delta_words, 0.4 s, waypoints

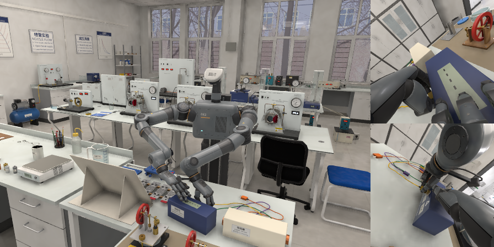R -39 700 1172, 13 98 -13, 67 -18 -72, 22, tips 58 103 74, 33 141 99, 6 142 112, -22 142 100. L 101 725 1113, 0 100 -4, -83 2 55, 18, tips 13 -31 123, 25 -64 125, 6 -66 124, -14 -43 56. Base. Camera 780, 0 26 97, 100 -2 0

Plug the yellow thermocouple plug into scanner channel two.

R left 4 up 1 away 5 ccw 1 open 4t500500500i500504496m500506494r499502497 L left 2 away 1 tipaway 0 close 15t502484495i499509497m500508497r500500500
